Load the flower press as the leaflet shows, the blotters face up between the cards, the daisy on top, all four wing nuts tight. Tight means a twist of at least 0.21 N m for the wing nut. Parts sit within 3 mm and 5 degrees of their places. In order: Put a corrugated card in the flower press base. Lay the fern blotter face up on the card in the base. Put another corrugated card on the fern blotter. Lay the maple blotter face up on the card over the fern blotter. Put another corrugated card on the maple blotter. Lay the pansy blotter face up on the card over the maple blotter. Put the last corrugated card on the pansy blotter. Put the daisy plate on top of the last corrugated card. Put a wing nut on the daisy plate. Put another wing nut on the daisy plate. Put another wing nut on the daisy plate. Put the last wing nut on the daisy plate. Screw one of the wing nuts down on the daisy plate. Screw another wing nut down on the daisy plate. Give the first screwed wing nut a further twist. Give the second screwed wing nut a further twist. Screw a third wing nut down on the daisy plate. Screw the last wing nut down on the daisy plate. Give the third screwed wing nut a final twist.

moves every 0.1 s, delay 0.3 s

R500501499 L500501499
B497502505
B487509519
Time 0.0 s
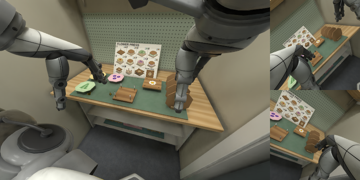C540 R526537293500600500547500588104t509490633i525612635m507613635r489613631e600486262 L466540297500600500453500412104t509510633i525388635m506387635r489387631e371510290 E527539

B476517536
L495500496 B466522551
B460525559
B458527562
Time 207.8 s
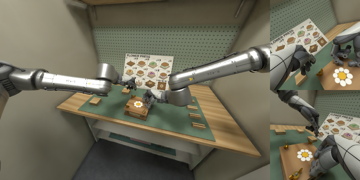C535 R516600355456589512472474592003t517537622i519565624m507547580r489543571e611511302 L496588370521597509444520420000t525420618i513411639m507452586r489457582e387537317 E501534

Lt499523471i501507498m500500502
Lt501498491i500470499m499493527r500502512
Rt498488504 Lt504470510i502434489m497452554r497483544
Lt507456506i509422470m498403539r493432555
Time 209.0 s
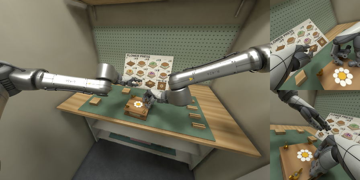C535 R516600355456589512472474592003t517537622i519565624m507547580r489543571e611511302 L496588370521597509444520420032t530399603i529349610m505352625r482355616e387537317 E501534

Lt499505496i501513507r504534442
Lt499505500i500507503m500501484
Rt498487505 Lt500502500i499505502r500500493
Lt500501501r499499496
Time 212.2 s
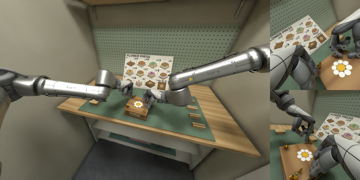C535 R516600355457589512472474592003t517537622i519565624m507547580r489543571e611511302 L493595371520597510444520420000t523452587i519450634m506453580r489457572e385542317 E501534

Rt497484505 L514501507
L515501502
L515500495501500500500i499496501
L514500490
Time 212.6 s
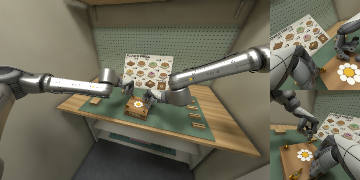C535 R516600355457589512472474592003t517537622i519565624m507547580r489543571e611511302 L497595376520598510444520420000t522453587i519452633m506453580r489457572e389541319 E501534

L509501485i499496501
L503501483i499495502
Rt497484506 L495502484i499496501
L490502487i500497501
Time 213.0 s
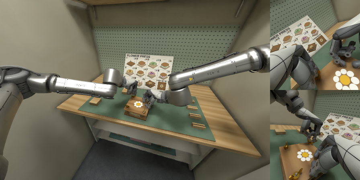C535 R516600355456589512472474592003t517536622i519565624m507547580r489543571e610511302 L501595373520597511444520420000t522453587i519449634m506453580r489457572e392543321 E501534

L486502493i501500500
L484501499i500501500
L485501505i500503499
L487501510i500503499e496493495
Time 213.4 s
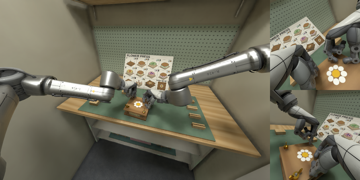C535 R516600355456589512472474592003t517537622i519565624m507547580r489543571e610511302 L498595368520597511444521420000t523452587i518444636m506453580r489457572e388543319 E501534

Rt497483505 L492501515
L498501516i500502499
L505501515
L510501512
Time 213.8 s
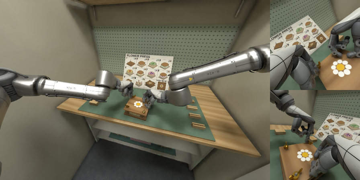C535 R516599355457589512472474592003t517537622i519565624m507547580r489543571e611511302 L493595371520597511444520420000t523452587i519450634m506453580r489457572e385541317 E501534

L514501507
Rt497483505 L516501501
L515501495i499495502
L514501489i499494503
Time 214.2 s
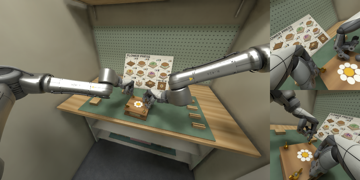C535 R516599355457589512472474592003t517537622i519565624m507547580r489543571e611511302 L497595376520597510444520420000t523452587i520454632m506453580r489457572e389542319 E501534

Rt497483505 L509501485500500500500i498494503
L502502483i499498501
L495502485i499500500
L490502488i500501500
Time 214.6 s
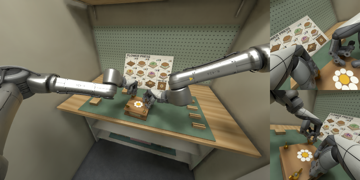C535 R516599355456589512472474592004t517536622i519565624m507547580r489543571e610511302 L501595373520597511444520420000t523452587i518445635m506453580r489457572e392543321 E501534

L486501493
L484501499i500503499
L484501506e490494492
L487501511i500506498e495493495
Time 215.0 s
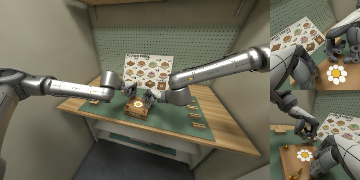C535 R516599355456589512472474592003t517537622i519565624m507547580r489543571e610511302 L498595368520597511444520420000t523452587i518441637m506453580r489457572e388543319 E501534

Rt497482505 L492501516i501507498
L499501517i500503499
L506502515i499500500
L511501511i499497501
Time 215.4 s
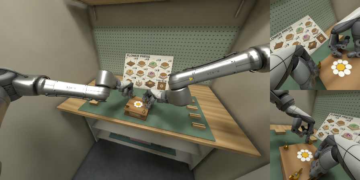C535 R516599355457589512472474592003t517537622i519565624m507547580r489543571e611511302 L493595372520597510444520420000t523452587i519451633m506453580r489457572e385541317 E501534

L514501506i499498501
L516501501i499497501
L515501494i499497501
L513501488i499494502
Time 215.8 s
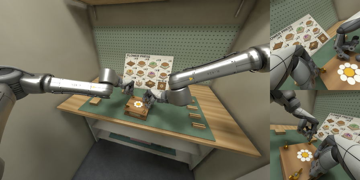C535 R516599355457589512472474592004t517536622i519565624m507547580r489543571e611511302 L497596376520598510444520420000t522453587i519453633m506453580r489457572e390542320 E501534

L507501484i499496501
L501501483
L495502485
L489502489i500504499
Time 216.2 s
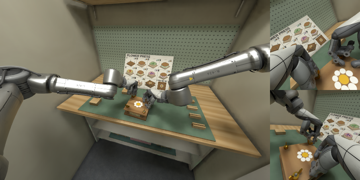C535 R516599355457589512472474592004t517536622i519565624m507547580r489543571e610511302 L501595372520597511444520420000t523452587i518445635m506453580r489457572e392543321 E501534

L486502494i501505498e487495491
L484501499i501509497
L485501507i501508497
L489502512i500504499
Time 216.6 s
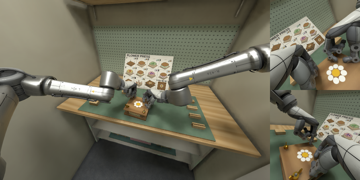C535 R516599355456589512472474592004t517536622i519565624m507547580r489543571e610511302 L498596367520597511444520420000t523452587i518441636m506453580r489457572e388543319 E501534

L494502510i499498501
L498501505i499498501
Li500500499
Li500500499
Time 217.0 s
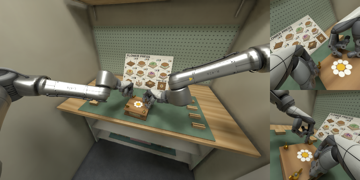C535 R516600355456589512472474592004t517536622i519565624m507547580r489543571e610511302 L493596371520597510444520420000t523452587i519451633m506453580r489457572e385542317 E501534

hold
Li499494503
Li499493503
L501501500i499495502
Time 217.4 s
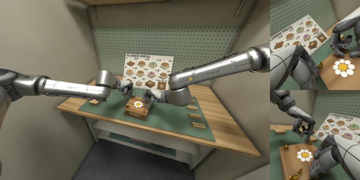C535 R516600355457589512472474592004t517536622i519565624m507547580r489543571e610511302 L493596371520597511444520420000t523452587i519452632m506453580r489457572e385542317 E501534

Li500499500
L501501500
hold
hold
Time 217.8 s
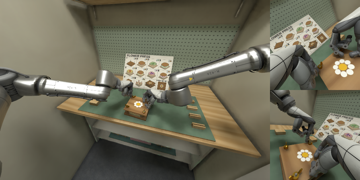C535 R516600355457589512472474592004t517536622i519565624m507547580r489543571e610511302 L493596371520597511444520420000t522452587i519450634m506453580r489457572e385542317 E501534

L500502506
L501502512
L505502513i499495502
Rt497483504 L509501511
L513501506
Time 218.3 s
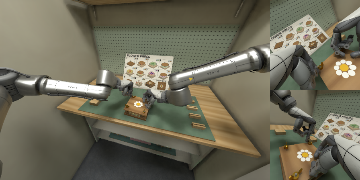C535 R516600355457589512472474592004t517536622i519565624m507547580r489543571e611511302 L494596374520598510444520420000t522453587i519453633m506453580r489457572e386542318 E501534

L515501501
L515501495500500500500i499496501
L513501490i499496501
L508501486
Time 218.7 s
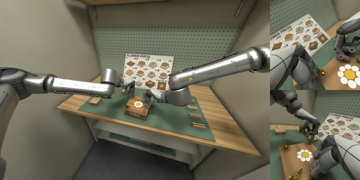C535 R516600355457589512472474592004t517536622i519565624m507547580r489543571e611511302 L498596376520598510444520420000t522452587i519449634m506453580r489457572e391543320 E501534

Rt497484506 L503501484i499497501
L496502485e492498495
L492502487
L488502492
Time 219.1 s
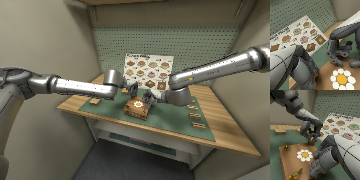C535 R516600355457589512472474592004t517536622i519565624m507547580r489543571e610511302 L502596371519598510444520420000t523452587i518446635m506453580r489457572e392544321 E501534

L485502497
Rt497483505 L484502503
L483502510i500505499
L488501514i501505498
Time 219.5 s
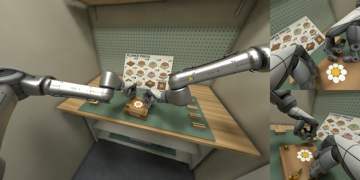C535 R516599355456589512472474592003t517537622i519565624m507547580r489543571e610511302 L498596368520597510443520420000t523452587i518441637m506453580r489457572e387543318 E501534

L495501516i500504499
L502501515i500503499
L507501513
L511501510
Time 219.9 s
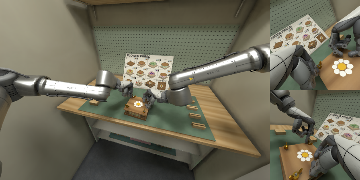C535 R516599355457589512472474592003t517537622i519565624m507547580r489543571e611511302 L493596373520598510444520420000t523452587i519453633m506453580r489457572e386542317 E501534

L514501506i499496502
L515501500i499495502e513500508
L515501495i499494502e509500506
L512501489i499495502e507500504
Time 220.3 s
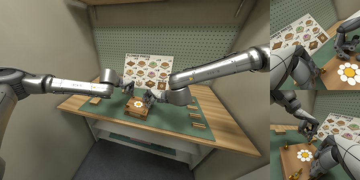C535 R516599355457589512472474592004t517536622i519565624m507547580r489543571e611511302 L497596377519598510444519420000t522453587i520456632m506453580r489457572e390543320 E501534

L507501487i499496502
L504501490i499495502
Rt497484505
Li500503499
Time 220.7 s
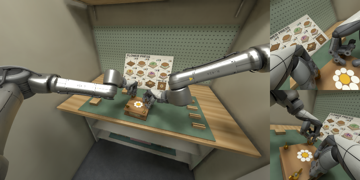C535 R516600355457589512472474592004t517536622i519565624m507547580r489543571e610511302 L501596373519598510444520420000t522452587i518446635m506453580r489457572e392543321 E501534

hold
Li501505499
Li501506498
L499501496i501505498
L498501490i501505499
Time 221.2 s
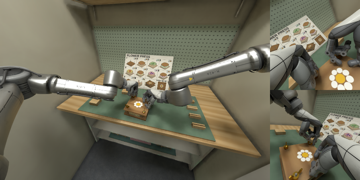C535 R516600355456589512472474592004t517536622i519565624m507547580r489543571e610511302 L502596372520598510444520420000t523452587i518443636m506453580r489457572e392543321 E501534

L494500487i500502499
L489500489i500503499
L485501493i500504499
L484501499i501506498
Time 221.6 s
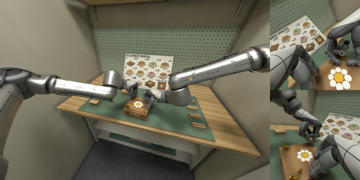C535 R516600355456589512472474592004t517536622i519565624m507547580r489543571e610511302 L501596370520598510444520420000t523452587i518445636m506453580r489457572e390543320 E501534

Rt497484505 L484501506i501507498
Rt497484505 L485502512i501509497
L490502515
L497501516i500503499
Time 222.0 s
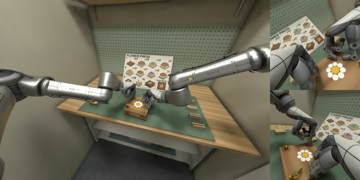C535 R515600355456589512472474592003t517537622i519565624m507547580r489543571e610511302 L496596368520597510443520420000t523452587i518446635m506453580r489457572e386543317 E501534

L504501515i500502499
L509501512i499500500
L509501507i499497501
L506501503i499494503
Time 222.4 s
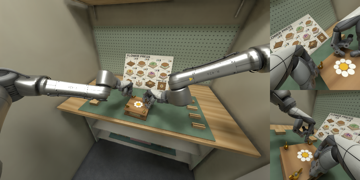C535 R516600355457589512472474592003t517537622i519565624m507547580r489543571e611511302 L493596374520598510443520420000t522453587i520456632m506453580r489457572e387543318 E501534

Li499494503
L502501501i499494502
L502501501i498493503
L505501501i498491504
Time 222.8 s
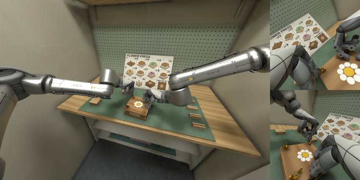C535 R516600355457589512472474592004t517536622i519565624m507547580r489543571e611511302 L496596376519598510443519420000t522454587i520456632m506453580r489457572e389543319 E501534

L510502502i497488505
L513502501e509500506
L514502497500500499500i497488504e511498506
L514502492i497486505e509501505
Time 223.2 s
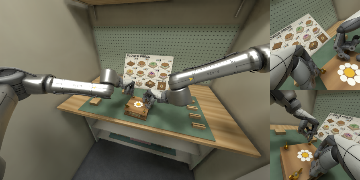C535 R516600355457589512472474592004t517536622i519565624m507547580r489543571e611511302 L497596376519598510444520420000t522453587i520456632m506453580r489457572e390543320 E501534

L515502488i497485505e505504504
L512503485i497488504
Rt498488505 L509504483i498491502
L506504483i498491502
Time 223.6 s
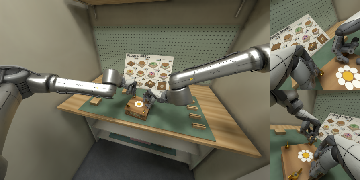C535 R516599355457589512472474592005t517534622i519565624m507547580r489543571e611511301 L500596376520597511444520419000t523452587i519450634m506453580r489457572e392542321 E501534

Rt498489505 L504504484
Rt498490505 L501504485
L498503488i501507499
Rt498491505 L498503492i502513498
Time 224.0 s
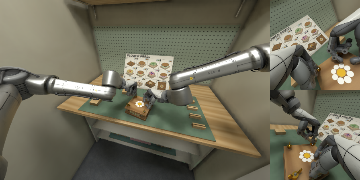C535 R517599355457590511472475592006t517534622i519565624m507547580r489543571e611510301 L499596371519597512445521419000t523452587i516434638m506453580r489457572e390543320 E501534

L499504495i502515497
Li502518497
Rt498490505 L501504497i503521496
Li504524495
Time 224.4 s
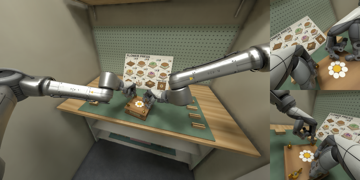C535 R516599355457589511472475592005t517535622i519565624m507547580r489543571e610511302 L497596369520597512445521419000t523452587i515427639m506453580r489457572e387544319 E501534

L502503499i504526494
Rt498491505 L503502502i504527493
L504500505498501501500i505528492
L505496507i505528492
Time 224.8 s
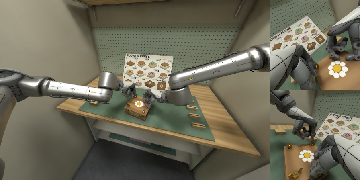C535 R516599355457589511472475593005t517535623i519565624m507547580r489543571e610511302 L497596369520597511445521419000t523452587i515428639m506453580r489457572e387544319 E501534

Rt498491504 L503490503498502500500i504526491
L500483494499502500500i503524491
Rt498491504 L492486481
L485494463i499496502e481492484
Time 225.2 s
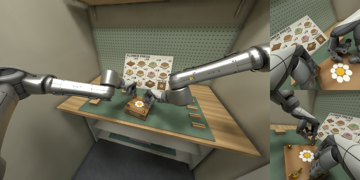C535 R516599355457589511472475593004t517536623i519565624m507547580r489543571e610511301 L499594372520598510444519420000t523452587i519445636m506453580r489457572e390541320 E501534

Rt498492504 L484500458i499494503e477495482
L487503466i499494502e483499486
L492504479i499497501e491501492
Le497499497
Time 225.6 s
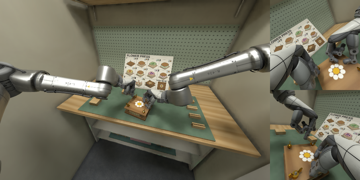C535 R516599355457589512472474592004t517536623i519565624m507547580r489543571e610511302 L495589361519598510443519420000t522453587i520455632m506453580r489457572e383537314 E501534

hold
Li500498501
hold
Li500498501
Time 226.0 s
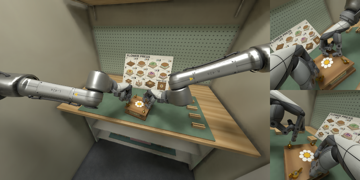C535 R516600355457589512472474592004t517536622i519565624m507547580r489543571e611511302 L492590353520598509443519420000t522453587i519451633m506453580r489457572e380537312 E501534

hold
L499502500
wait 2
Rt499493504
hold
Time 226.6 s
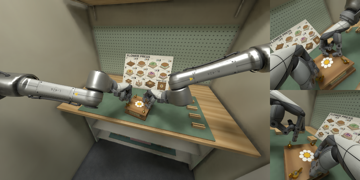C535 R516600355457589512472474592004t517536622i519565624m507547580r489543571e610511302 L492590353519598509443519420000t523452587i519450634m506453580r489457572e380537312 E501534

hold
L499506500500499500500
L499511500501499500500
L500513500
L501512499
L503508494
L504504489
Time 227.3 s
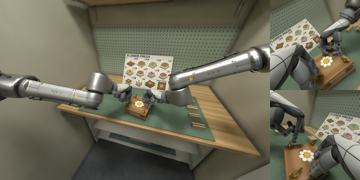C535 R516600355457589512472474592004t517536622i519565624m507547580r489543571e611511302 L492593353519598510443519420000t523452587i519450634m506453580r489457572e380540313 E501534

L500502486
L494502486
L489502490i500501500
L485501495
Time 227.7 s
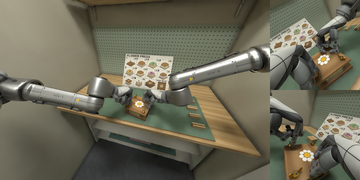C535 R516600355457589512472474592004t517536622i519565624m507547580r489543571e610511302 L493595350519598510444519420000t523452587i519448635m506453580r489457572e380542313 E501534

L484501501i500502499
L485502506
L489502512i500503499e494495493
L493502516i499499500e500496498
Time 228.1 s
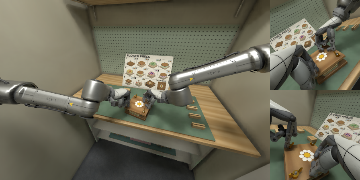C535 R516600355457589512472474592004t517536622i519565624m507547580r489543571e610511302 L488595346519598510443520420000t523452587i519446635m506453580r489457572e375542309 E501534

L501501516i499499501e505497504
L506501515i499497501e509499508
L512501511i499496502e511501511
L515501506i498494502e511503512
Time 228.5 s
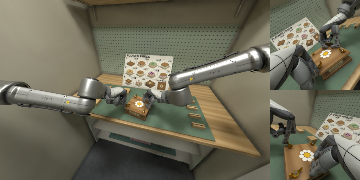C535 R516600355457589512472474592004t517536622i519565624m507547580r489543571e611511302 L484595352519598510444519420000t523452587i519453633m506453580r489457572e374541308 E501534

L515502499e512502511
L514502493i498494502
L511502488
L506501484i499496501
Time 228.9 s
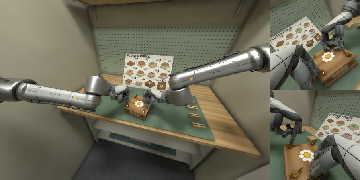C535 R516599355457589512472474592004t517536622i519565624m507547580r489543571e611511302 L489595355519598510444519420000t523452587i519452633m506453580r489457572e379541312 E501534

L499502484i499500500
L493502486i500505498
L487502490i501509497
L484502495
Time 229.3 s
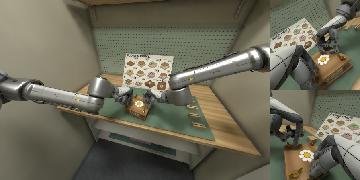C535 R516599355457589512472474592004t517536622i519565624m507547580r489543571e610511302 L493595350519598510444520420000t523452587i517441636m506453580r489457572e380542313 E501534

L484501502
L485501508i500505498
L490501513i499498500
L495502517i499498501
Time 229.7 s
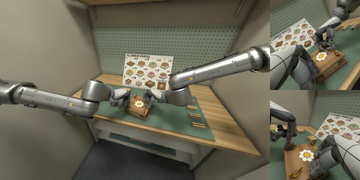C535 R516599355457589512472474592004t517536622i519565624m507547580r489543571e610511302 L488595346519598510443520420000t523452587i518447635m506453580r489457572e374542308 E501534

L502502517
L507502514i499497501e508497508
L512501509i500501499
L515501504
